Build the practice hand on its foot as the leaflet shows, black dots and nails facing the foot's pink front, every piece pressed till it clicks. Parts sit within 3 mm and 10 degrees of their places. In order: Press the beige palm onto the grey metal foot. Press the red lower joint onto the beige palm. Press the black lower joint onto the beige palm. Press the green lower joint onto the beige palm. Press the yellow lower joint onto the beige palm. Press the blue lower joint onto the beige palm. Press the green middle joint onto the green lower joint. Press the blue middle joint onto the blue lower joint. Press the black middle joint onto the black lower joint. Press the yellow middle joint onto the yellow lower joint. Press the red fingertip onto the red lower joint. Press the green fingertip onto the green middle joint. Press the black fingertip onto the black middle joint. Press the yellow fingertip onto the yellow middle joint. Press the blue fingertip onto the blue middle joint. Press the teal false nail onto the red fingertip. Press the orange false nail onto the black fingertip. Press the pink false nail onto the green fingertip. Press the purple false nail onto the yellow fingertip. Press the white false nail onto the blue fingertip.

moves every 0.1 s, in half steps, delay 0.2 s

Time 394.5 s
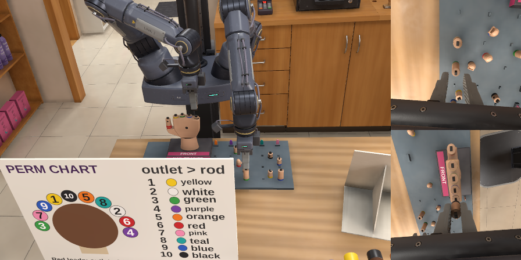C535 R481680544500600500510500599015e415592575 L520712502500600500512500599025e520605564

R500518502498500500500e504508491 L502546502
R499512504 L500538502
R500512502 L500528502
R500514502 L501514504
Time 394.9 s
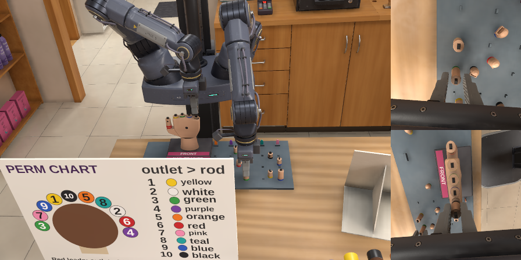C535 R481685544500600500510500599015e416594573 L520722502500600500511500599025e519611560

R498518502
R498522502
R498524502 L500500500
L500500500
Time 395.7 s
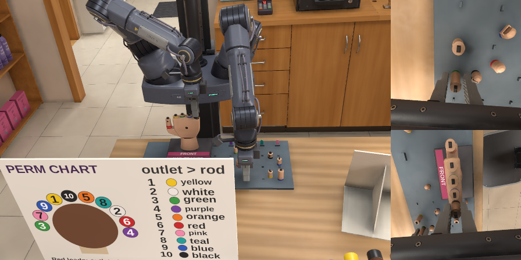C535 R482687544500600499510501599015e417595572 L520726502500600500511500599025e519613559

hold
R498494502
hold
R498494502500500500514 L500498502500500500475
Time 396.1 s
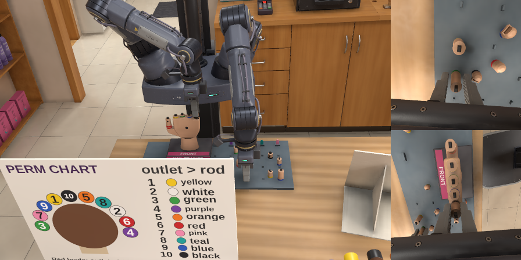C535 R482687544500600500510500599015e417595572 L520725502500600500512500599025e519612559

hold
hold
hold
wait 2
R500498502 L500496502
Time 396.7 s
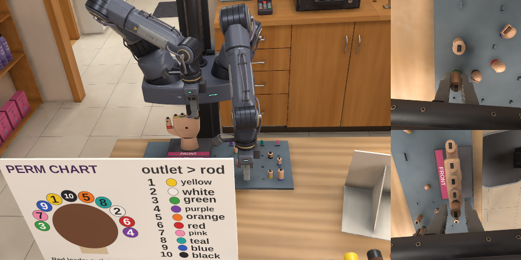C535 R481687544500600500510500599029e416594572 L520725502500600500512500599016e519612559

R500484502 L498484502
R498466502 L496468503500504500500
R490446500 L490450510500522500500
R472436493 L479440519500546500500
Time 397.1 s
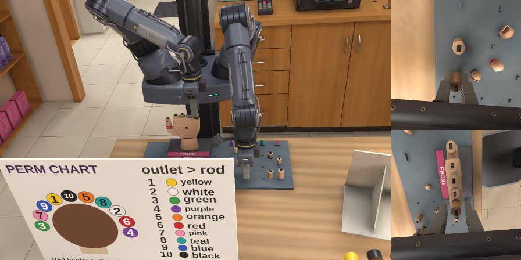C535 R481683544500600500510500599029e416593574 L520722502500600500513500599016e519610561

R433470481500502500500 L465438530500572500500
R393516467 L455440540500592500500
R378544462e433516514 L448442543500598500500
R374550460500502502500e437522511 L446442546502602500500
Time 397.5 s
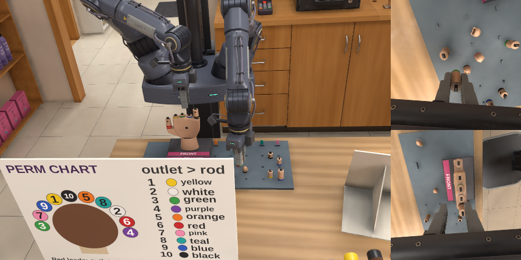C535 R468678539500600500511500599029e407590580 L513709508500600500559500581016e521600568

R376552462 L444440548502604500500
R383550465 L447444550502598500500
R389552465498502500500 L443442550500602502500
R407548472 L441444551502602500500
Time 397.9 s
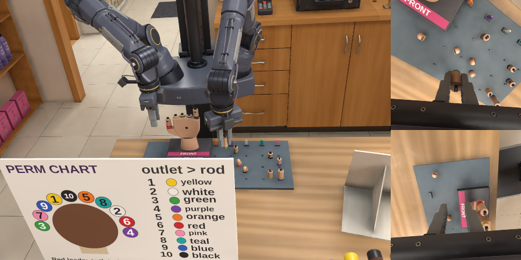C535 R441689531500600500512500599029e395594583 L502697518500600500598500519016e524590576

R437536480 L443444550502602500500
R465524491 L443446550500598500500
R487512497 L443448552500602502500
R498502500 L443452552502600500500
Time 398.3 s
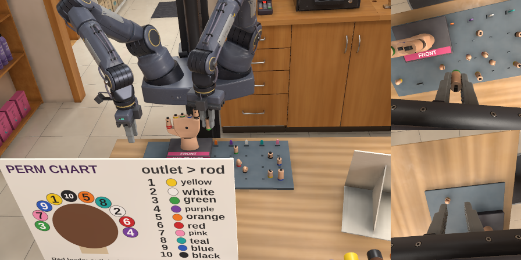C535 R426697526500600500512500599029e389599583 L489685528500600499584499445016e528585583

L443454552502600500500
L443458550500600500500
L446472548500590500500
L453488542502572500500
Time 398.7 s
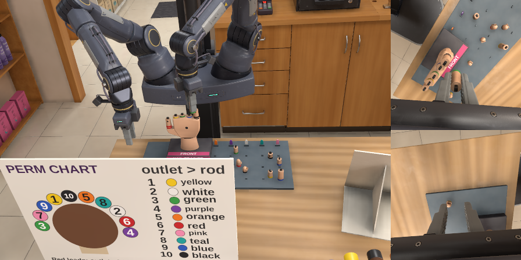C535 R426698526500600500512500599029e389599582 L476675539500600500524499403016e529582586

L473510526502540502500
L490524510500514502500
L501520504
hold
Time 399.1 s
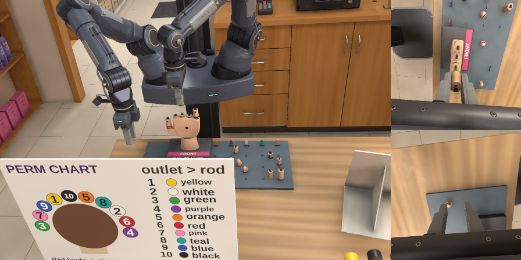C535 R426698526500600500512500599029e389599582 L469676545500600500489500401016e527583585

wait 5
R502498502 L502500502
hold
hold
hold
L502512502
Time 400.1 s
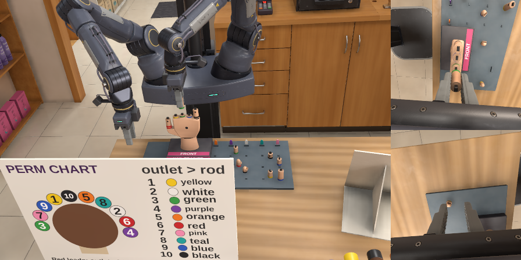C535 R426698526500600500512500599029e389599582 L469678545500600500489500401016e527583584

L500524502
L500524502
L500518502
L503514504
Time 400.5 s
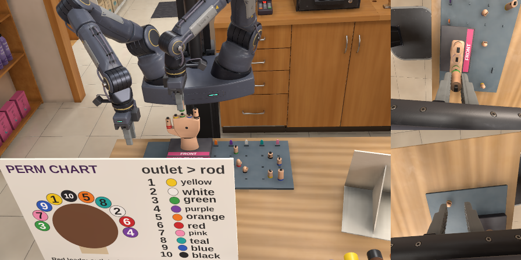C535 R426698526500600500512500599029e389599582 L469681545500600500489500401016e526585583

L503514504
L502516502
L502520502
L502524502
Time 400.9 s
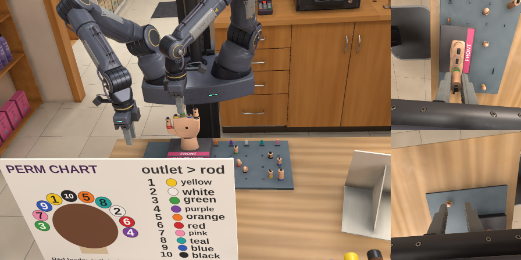C535 R426698526500600500512501599029e389599582 L469684545500600500489500401016e526585582

L502524502
L502524502
L502522502
L502512502
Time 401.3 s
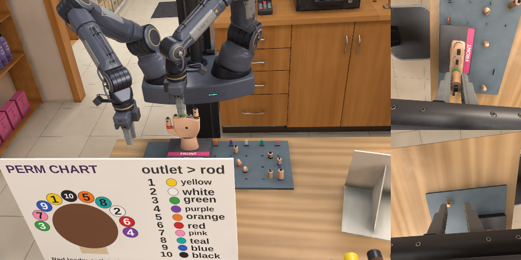C535 R426698526500600499512501599029e389599582 L469685545500600500489500401016e525586581

L502502502
L502498502
hold
hold
